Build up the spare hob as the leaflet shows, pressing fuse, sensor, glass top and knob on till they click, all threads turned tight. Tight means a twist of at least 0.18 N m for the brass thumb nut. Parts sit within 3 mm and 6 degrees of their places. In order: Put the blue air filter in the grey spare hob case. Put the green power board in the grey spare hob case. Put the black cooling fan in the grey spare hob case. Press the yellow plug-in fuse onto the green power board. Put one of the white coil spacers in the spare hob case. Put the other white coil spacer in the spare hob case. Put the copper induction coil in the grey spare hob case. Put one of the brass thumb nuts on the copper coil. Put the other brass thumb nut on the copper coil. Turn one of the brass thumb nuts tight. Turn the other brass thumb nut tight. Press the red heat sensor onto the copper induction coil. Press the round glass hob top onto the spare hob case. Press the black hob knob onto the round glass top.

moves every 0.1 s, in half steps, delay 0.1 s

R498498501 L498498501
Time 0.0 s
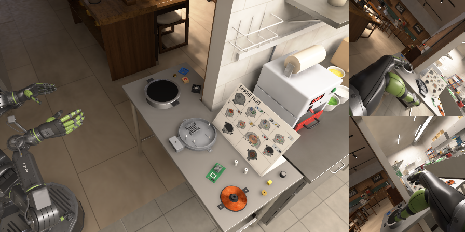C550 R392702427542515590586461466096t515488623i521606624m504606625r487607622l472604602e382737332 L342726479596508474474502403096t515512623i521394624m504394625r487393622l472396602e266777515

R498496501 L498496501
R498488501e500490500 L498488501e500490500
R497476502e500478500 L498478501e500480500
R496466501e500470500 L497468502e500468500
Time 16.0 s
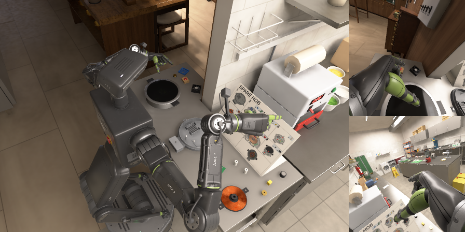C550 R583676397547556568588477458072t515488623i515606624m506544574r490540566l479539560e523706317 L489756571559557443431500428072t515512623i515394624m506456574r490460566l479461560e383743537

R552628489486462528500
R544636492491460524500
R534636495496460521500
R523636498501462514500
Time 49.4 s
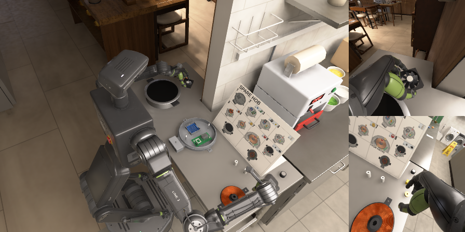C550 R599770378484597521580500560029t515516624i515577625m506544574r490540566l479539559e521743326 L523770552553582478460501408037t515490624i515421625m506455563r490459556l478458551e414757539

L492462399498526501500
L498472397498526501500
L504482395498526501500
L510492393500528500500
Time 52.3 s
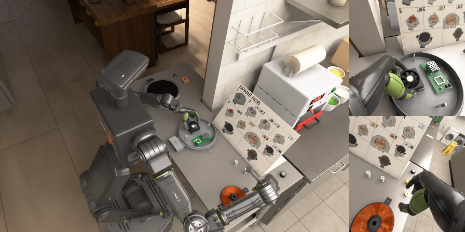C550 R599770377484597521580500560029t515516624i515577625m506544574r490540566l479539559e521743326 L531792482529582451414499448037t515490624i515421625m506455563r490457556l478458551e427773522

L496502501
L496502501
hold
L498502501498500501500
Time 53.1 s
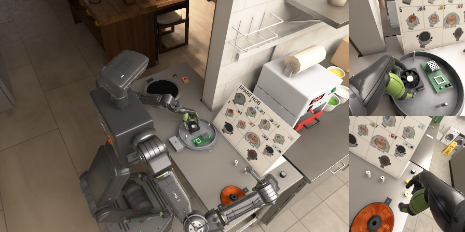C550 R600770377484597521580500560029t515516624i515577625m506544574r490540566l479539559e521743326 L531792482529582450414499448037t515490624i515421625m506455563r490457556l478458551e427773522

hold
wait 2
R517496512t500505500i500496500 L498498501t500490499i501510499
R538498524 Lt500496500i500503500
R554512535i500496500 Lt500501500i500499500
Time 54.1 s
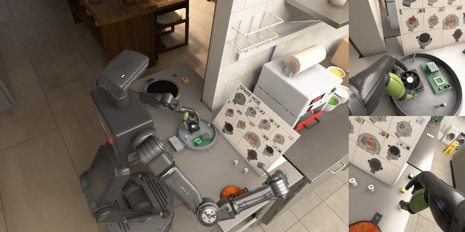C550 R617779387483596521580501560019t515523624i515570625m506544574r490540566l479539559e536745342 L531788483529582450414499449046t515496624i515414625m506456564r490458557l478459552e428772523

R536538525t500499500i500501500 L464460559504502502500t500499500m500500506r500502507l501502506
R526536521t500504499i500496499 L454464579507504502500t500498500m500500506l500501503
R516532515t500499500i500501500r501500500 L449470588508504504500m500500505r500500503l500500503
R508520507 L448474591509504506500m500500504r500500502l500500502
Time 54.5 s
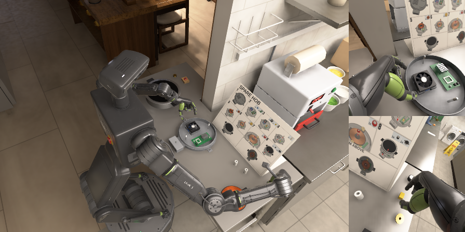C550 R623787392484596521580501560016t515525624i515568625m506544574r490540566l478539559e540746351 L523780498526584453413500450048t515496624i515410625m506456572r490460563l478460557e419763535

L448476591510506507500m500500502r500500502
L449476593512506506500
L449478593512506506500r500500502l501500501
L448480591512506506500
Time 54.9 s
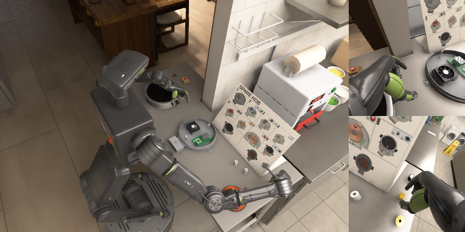C550 R624788392484597521580500560019t515523624i516570625m506544574r490540566l479539559e540747351 L512776518520589460411499454048t515496624i515410625m506456574r490460565l478461559e407748544

L448480594512506506500
R498496501500498500500 L448482594512506506500
L449484593512506506500
L448484591512506506500
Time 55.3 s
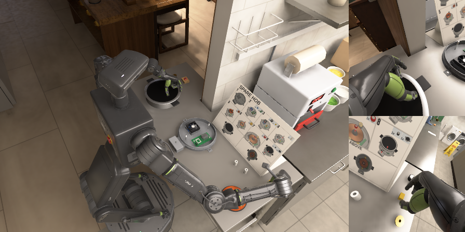C550 R624788392484597520579500561019t515523624i516570625m506544574r490540566l479539559e541746352 L501772538514593467409499458048t515496624i515410625m506456574r490459566l479461559e395731548

L447484592514506505500
L447486592514506505500
L448488591511504504500
L450490590511504504500
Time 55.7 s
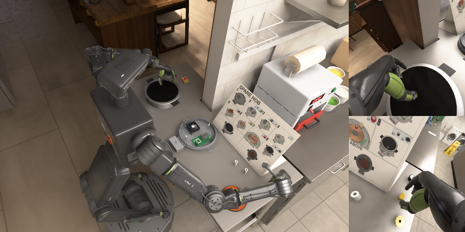C550 R624788392484597520579500561019t515523624i516570625m506544574r490540566l479539559e541747352 L490770559510596475408500462048t515496624i515410625m506456574r490459566l479461559e388716549

L450492587511504504500
L454494579508504504500
L459500568507504502500
L466506555
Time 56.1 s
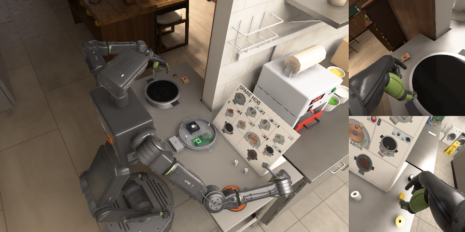C550 R624788392484597520579500561019t515523624i516570625m506544574r490540566l479539559e541747352 L481769576507598481406500465048t515496624i515410625m506456574r490459566l479461559e386709548

L474510542504502502500
L486508521
L494502505
hold
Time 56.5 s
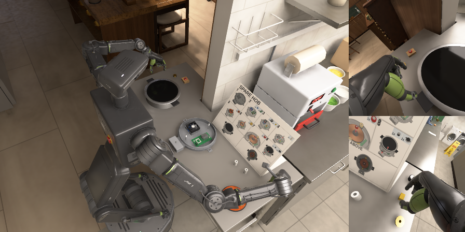C550 R624788392484597520579500561019t515523624i516570625m506544574r490540566l479539559e541747352 L477770582506598482406500465048t515496624i515410625m506456574r490459566l479461559e386710548

hold
hold
L497498500
R499502498500504500500
R499510498502510499500
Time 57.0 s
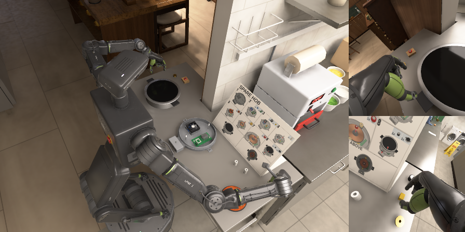C550 R624788392484597520580500561019t515523624i516570625m506544574r490540566l479539559e541747352 L477771582506598482406499465048t515496624i515410625m506456574r490459566l479461559e386710548

R499518498502510499500
R499522498500506500500
R499522498
R499518498
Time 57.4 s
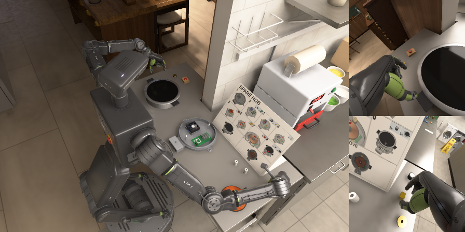C550 R624792392485597522583500556019t515523624i516570625m506544574r490540566l479539559e539749352 L477770582506598482406499465048t515496624i515410625m506456574r490459566l479461559e386710548

R499510498
hold
hold
R497498500
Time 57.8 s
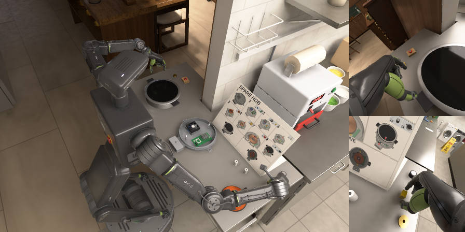C550 R624794392485597522583500556019t515523624i516570625m506544574r490540566l479539559e539749352 L477770582506598482406499465048t515496624i515410625m506456574r490459566l479461559e386710548

hold
Rt500504500i499496500
hold
Rt500504500i500496500 L499498498
Rt500504500i500495500
Ri500495500
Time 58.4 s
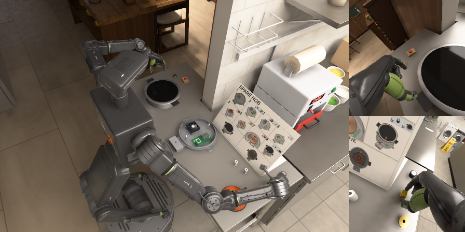C550 R624794392485597521583500556013t515528624i515567625m506544574r490540566l479539559e539749352 L477771582506598482406499465048t515496624i515410625m506456574r490459566l479461559e386710548

Rt500503500i500495500
Rt500503500i501495500
Rt500499500i500499500
Rt500504499i501495498r500500499
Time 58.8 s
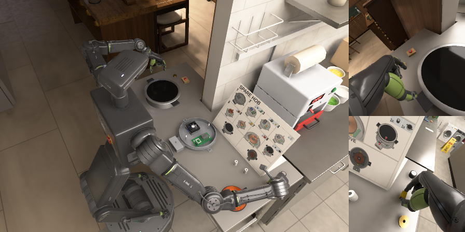C550 R624794392485597522583500556008t515530624i515562626m506544574r490540566l479539559e539749352 L477771582506598482406499465048t515496624i515410625m506456574r490459566l479461559e386710548

Rt500509498i501491497m500500497r500500497l500500497
Rt501510497l501500497
Rt501511497i501492498m500500497r500500497
Ri501491497m500500497r500500497l501501498
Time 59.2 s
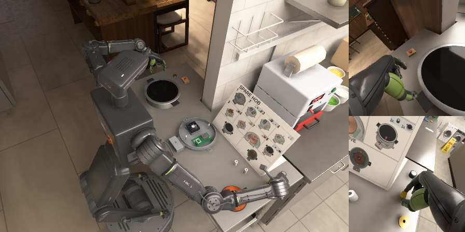C550 R624794392485597521583500556007t515531624i515561625m506544571r491540563l479540557e539749352 L477771582506598482406499465048t515496624i515410625m506456574r490459566l479461559e386710548

Rt501509498m500500497l500500498
Rm500500497r500500497l500500498
R495488496500498500500m500500497r500500497l500500498
R487472492500496500500
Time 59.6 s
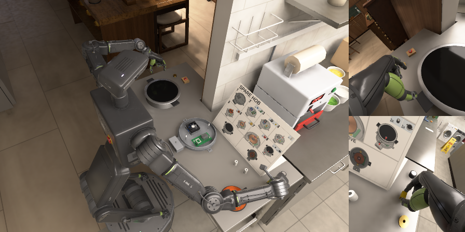C550 R624794392485597521583500556007t515531624i515561625m506544568r491540560l479540554e539749352 L477771582506598482406499465048t515496624i515410625m506456574r490459566l479461559e386710548

R469452488500490500500m500500497r499501498l500501498
R446440491500484500500
R427436499502476499500m500500497r500501498l500501498
R414440515503468500500
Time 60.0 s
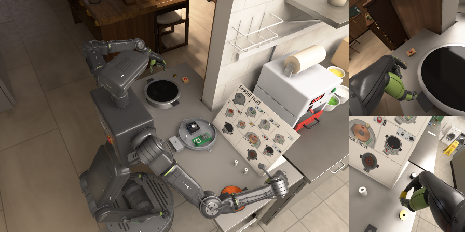C550 R616784391484597520578500563007t515531624i515561625m507544565r490541558l479541552e534747342 L478770582506598482406499465048t515496624i515410625m506456574r490459566l479461559e386710548

R406448531501462502500
R405458546501460502500m500501499r499502499
R407466557501456502500
R409474563501454502500
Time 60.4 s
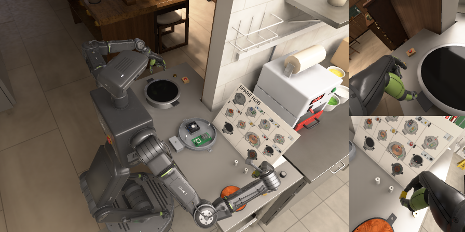C550 R596774398479597515558499582007t515531624i515561625m507545563r490542556l478541551e530747337 L477771582506598482406499465048t515496624i515410625m506456574r490459566l479461559e386711548

R410480570501452502500
R411486574501452502500
R415492576501452502500
R414498579501450502500
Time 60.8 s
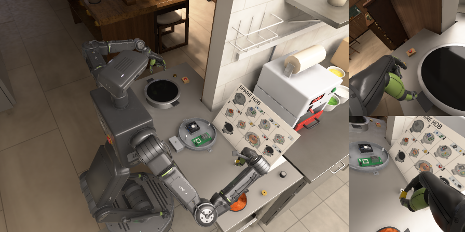C550 R577771413475596507526500597008t515531624i515561625m507545562r490543556l478541551e532749342 L477771582506598482406499465048t515496624i515410625m506456574r490459566l479461559e386711548

R417502579501450502500
R420506580501452502500
R422510583501454502500
R424514582500458500500
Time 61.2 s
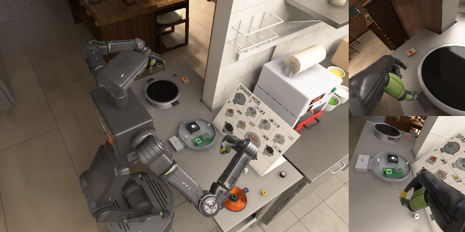C550 R560772430473596498490500600008t515531624i515561625m507545562r490543556l478541551e537754355 L477771582506598482406499465048t515496624i515410625m506456574r490459566l479461559e386710548

R425522581500460500500t502510497i501492498
R429528578501464502500
R437534572501468502500
R448540561500474500500
